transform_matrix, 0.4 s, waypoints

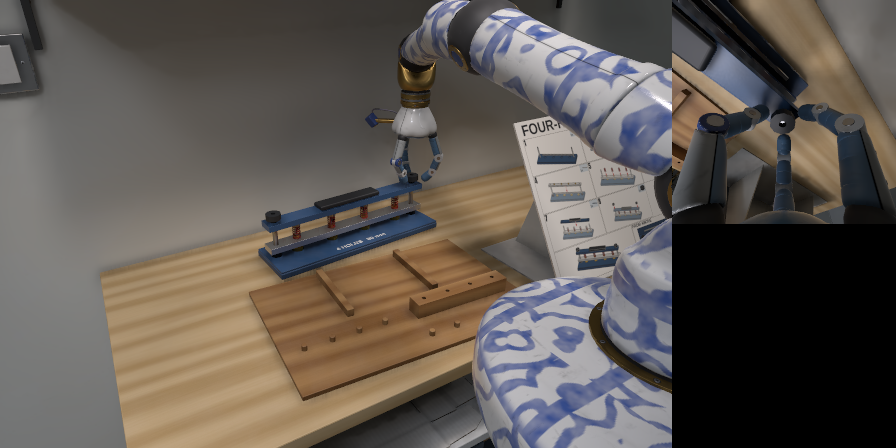R 687 -133 110, 0 0 -100, 29 -96 0, 39, tips 0 -28 146, 24 14 146, -23 14 146. Base. Camera -121 462 488, 80 -40 -44, -46 -89 -4
matrix: 0.956 0.293 0.004 0.687 0.293 -0.956 0.003 -0.133 0.005 -0.002 -1.000 0.110; gripper: 0.039; thumb: 0.000 -0.028 0.146; index: 0.024 0.014 0.146; middle: -0.023 0.014 0.146
base: 0.000 0.000 0.000

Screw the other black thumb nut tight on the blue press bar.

matrix: 0.461 0.887 0.007 0.688 0.887 -0.461 0.004 -0.132 0.007 0.004 -1.000 0.111; thumb: 0.000 -0.027 0.146; index: 0.024 0.014 0.147; middle: -0.024 0.014 0.146
